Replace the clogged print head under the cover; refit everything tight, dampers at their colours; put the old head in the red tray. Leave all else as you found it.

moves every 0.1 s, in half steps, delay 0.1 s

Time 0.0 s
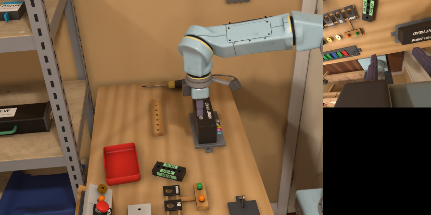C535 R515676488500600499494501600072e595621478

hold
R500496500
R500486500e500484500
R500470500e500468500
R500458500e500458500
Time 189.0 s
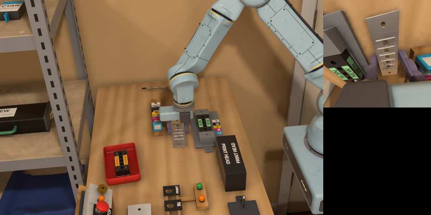C535 R505726532500600500400500495044e557615549

hold
R500486500
R500468500
R502448500
R512440501e542470501
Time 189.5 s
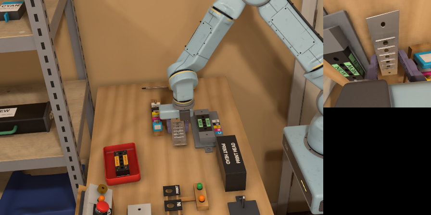C535 R505721532500600500400500495044e561612549

R546454503
R581480507
R593494506
R582502505
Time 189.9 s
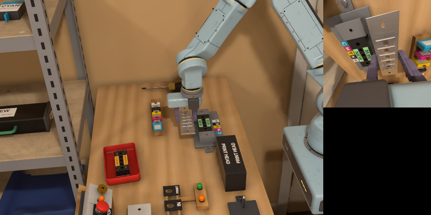C535 R519713533500600500400500495044e574604548

R550510505
R518514503
R504510500
hold
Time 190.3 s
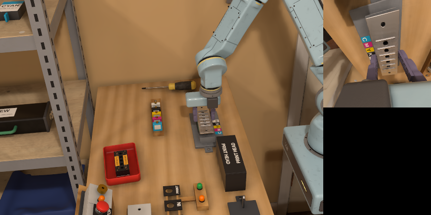C535 R526716534500600500400500495044e576602547

R500500500
hold
hold
hold
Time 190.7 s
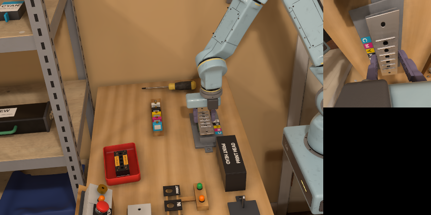C535 R526716534500600500400500495044e576602547

hold
R500504500
R500510498
R498510498
R498508500
hold
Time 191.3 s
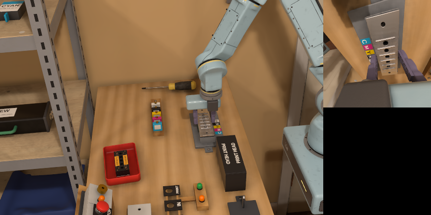C535 R526717533500600500400500495044e575603547

hold
R502500500
hold
hold
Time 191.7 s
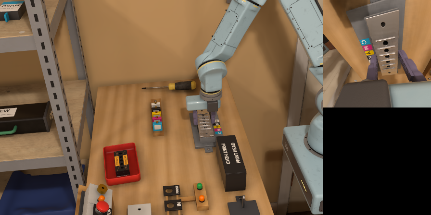C535 R526718534500600500400500495044e574603547

hold
R500500500500500500513
hold
hold
hold
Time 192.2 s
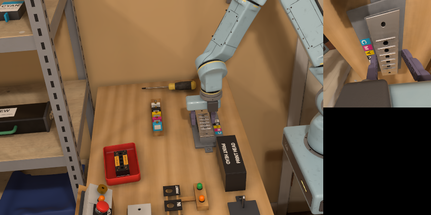C535 R526718534500600500400500495057e575603547

R502500500
R506498500
R504482502
R498454504
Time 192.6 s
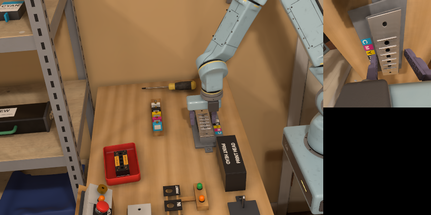C535 R527716534500600500400500495057e576602547

R477446517
R448460537
R427480555500500500460
R422488561
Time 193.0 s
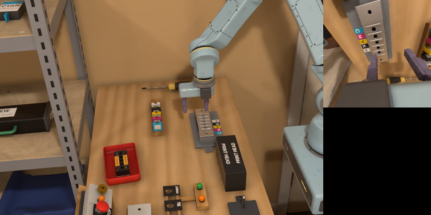C535 R517707541500600500400500495057e577603550

R420492563
R420498561
R422502561
R420506561500500500500
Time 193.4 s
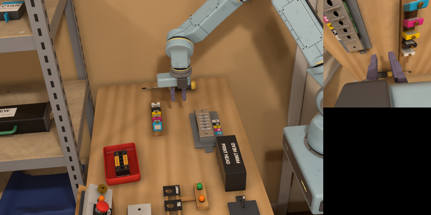C535 R499706554500600500400500495017e568612558

R424514561
R424522561
R441530546
R469536524
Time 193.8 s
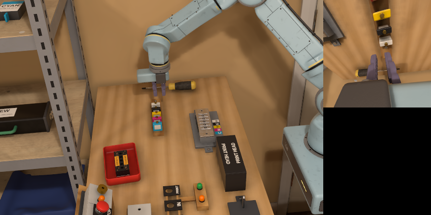C535 R484711567500600499400500495017e557624564

R490534507
R498528500
R500518498
hold
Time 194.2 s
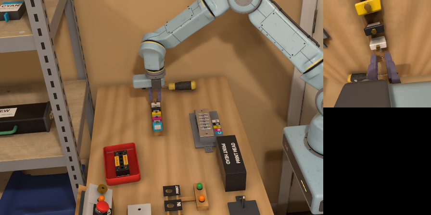C535 R483717568500600500400500495017e554627565

hold
hold
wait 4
R500514498
R498526498e493514508
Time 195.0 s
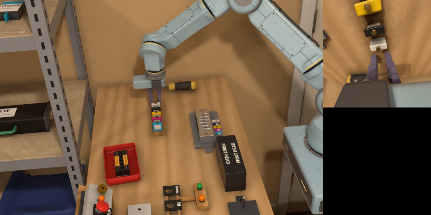C535 R483718567500600500400500495017e554628565

R498526498e491516509
R498520500500500500497e492512504
R498512498e494508502
R494506500
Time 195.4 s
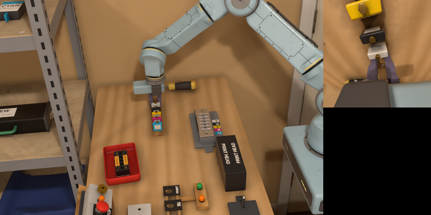C535 R482722567500600500400500495014e552630566

hold
hold
R498504500500500500487
hold
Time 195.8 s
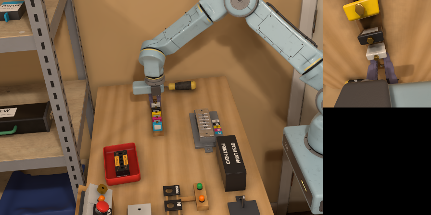C535 R482722567500600500400500495009e552631566

hold
hold
hold
hold
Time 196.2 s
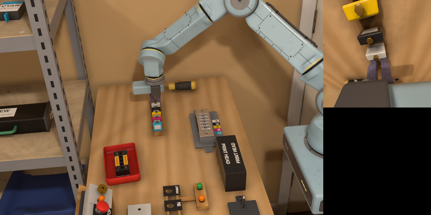C535 R482722567500600500400500495008e552631566

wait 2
R500486500
R500466500
R502444496
R509438489500498500500
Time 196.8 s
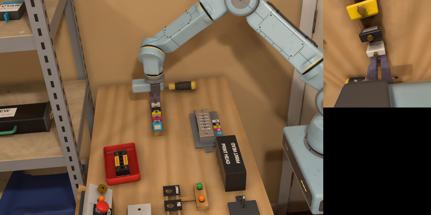C535 R482717567500600500400500495008e554627565

R528456466500488500500
R549478443500476500500
R560490430500472500500
R561494426500472500500
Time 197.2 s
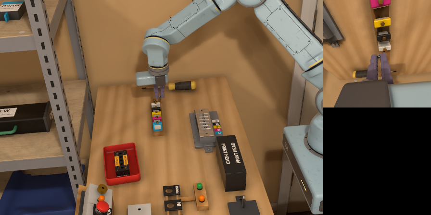C535 R489709558500600500402500483008e562617561

R561498426500472498500
R561498424500472498500
R563498426500472500500
R563498426498472500500
